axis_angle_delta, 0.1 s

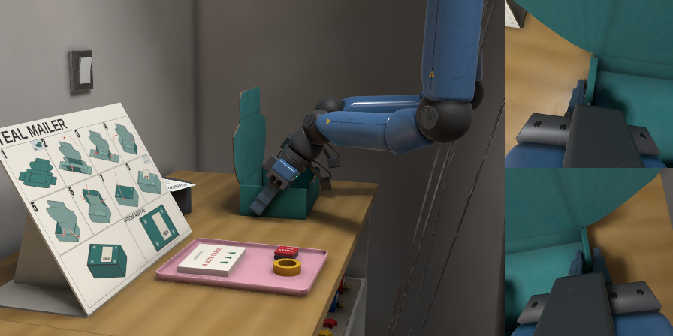R 472 -165 38, 59 -8 -80, 3 -99 12, 18. L 458 63 23, 57 13 -81, 4 -99 -13, 18. Camera 83 1412 401, 27 -94 -20, -96 -28 0

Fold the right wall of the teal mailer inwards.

right position: 0.3 -0.1 -0.1; rotation: -0.77 0.06 -0.64 1.4; gripper: 1.3
left position: 0.0 0.3 -0.9; rotation: 0.87 -0.49 -0.06 2.1; gripper: 1.3
